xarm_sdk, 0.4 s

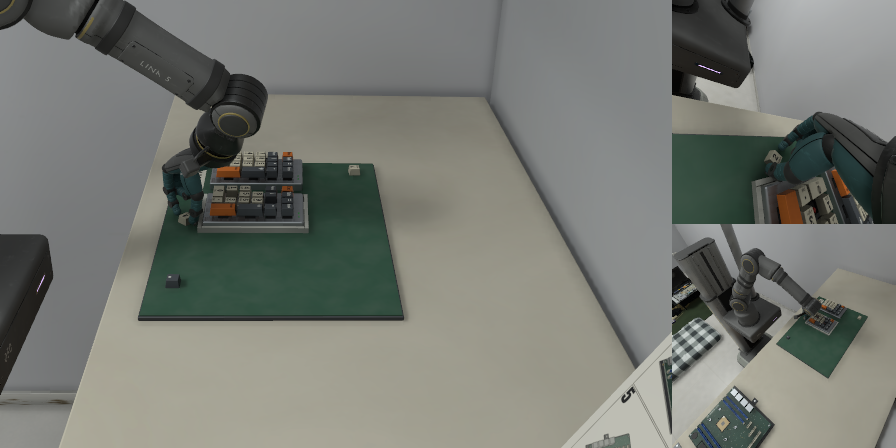R 371 184 22, 0 0 -100, -71 71 0, 13, tips 13 22 105, 13 58 105, 6 36 62. Base. Camera 520 -911 607, 5 87 -48, 100 -4 3
arm.set_servo_cartesian([371.5, 184.4, 22.0, 179.9, 0.0, -135.0])
arm.set_gripper_position(132)
arm.move_thumb(13.1, 22.2, 104.9)
arm.move_index(12.8, 58.4, 105.4)
arm.move_middle(5.5, 36.3, 62.4)
base.move(0.0, 0.0, 0.0)

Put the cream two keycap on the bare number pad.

arm.set_servo_cartesian([372.4, 184.2, 21.5, 179.9, 0.0, -134.5])
arm.set_gripper_position(17)
arm.move_thumb(12.8, 31.4, 103.9)
arm.move_index(12.8, 52.3, 105.4)
arm.move_middle(5.5, 36.3, 62.5)
base.move(0.0, -0.2, 0.0)
